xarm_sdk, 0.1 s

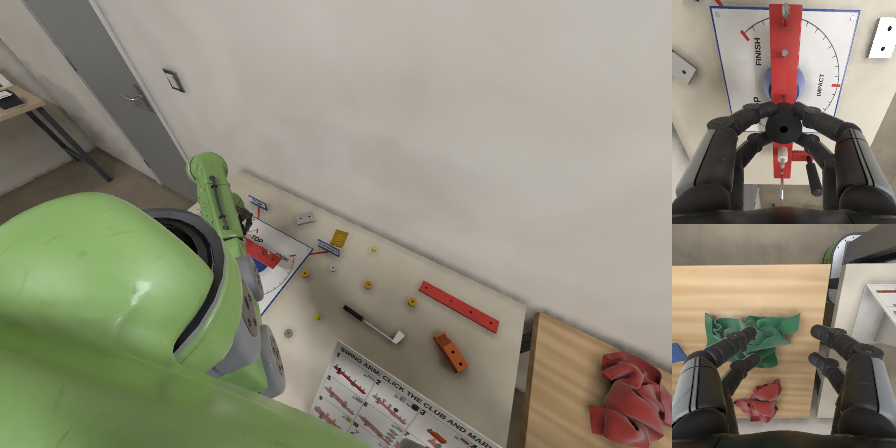R 111 -549 243, 0 0 -100, 0 100 0, 60, tips 18 -38 146, 18 38 146, -18 38 146, -18 -38 146. L 345 559 213, 0 0 -100, -100 2 0, 14, tips 19 14 145, 18 -15 145, -18 -15 145, -18 15 145. Base. Camera 96 38 868, 52 31 -79, 51 -86 0
right.set_servo_cartesian([111.5, -548.9, 243.1, -179.9, -0.1, 180.0])
right.set_gripper_position(401)
right.move_thumb(18.4, -37.8, 146.4)
right.move_index(18.4, 37.7, 146.2)
right.move_middle(-18.4, 37.7, 146.2)
right.move_ring(-18.4, -37.9, 146.5)
left.set_servo_cartesian([345.5, 558.5, 212.7, 179.9, 0.0, -91.1])
left.set_gripper_position(92)
left.move_thumb(18.7, 14.4, 145.2)
left.move_index(18.4, -15.2, 145.3)
left.move_middle(-18.4, -15.1, 145.2)
left.move_ring(-18.4, 14.9, 145.3)
base.move(0.0, 0.0, 0.0)

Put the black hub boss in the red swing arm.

right.set_servo_cartesian([111.4, -549.1, 242.9, -180.0, -0.1, 180.0])
right.set_gripper_position(404)
right.move_thumb(18.4, -37.6, 146.4)
right.move_index(18.4, 38.1, 146.2)
right.move_middle(-18.4, 38.1, 146.2)
right.move_ring(-18.4, -38.1, 146.2)
left.set_servo_cartesian([345.2, 554.3, 205.3, 179.9, -0.2, -91.1])
left.set_gripper_position(0)
left.move_thumb(17.8, 3.1, 140.2)
left.move_index(20.4, 3.8, 137.3)
left.move_middle(-16.4, 3.9, 137.2)
left.move_ring(-16.4, -5.1, 136.3)
